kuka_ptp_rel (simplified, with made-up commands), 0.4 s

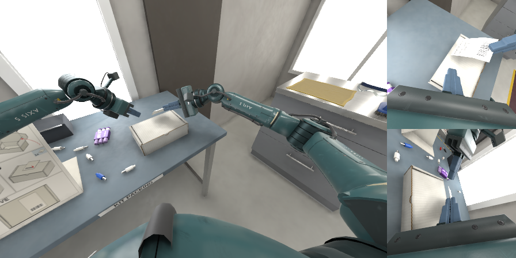R joints 68 34 -66 86 -72 38 -109, 583 4 164, 31 88 -35, 44 20 88, 0. L joints 84 45 -78 95 -98 58 7, 587 127 147, 46 -45 -77, -69 -72 1, 0. Torso joints 334. Base. Camera 112 -16 449, 74 -15 -66, -19 -98 0

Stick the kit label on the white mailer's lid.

R: PTP_REL {A1 0.20, A2 -0.69, A3 -0.21, A4 -0.18, A5 -0.20, A6 0.18, A7 0.08}
R: GRIP(0.3)
L: PTP_REL {A1 -0.18, A2 -0.19, A3 0.05, A4 -0.95, A5 0.32, A6 -0.18, A7 -0.90}
L: GRIP(0.3)
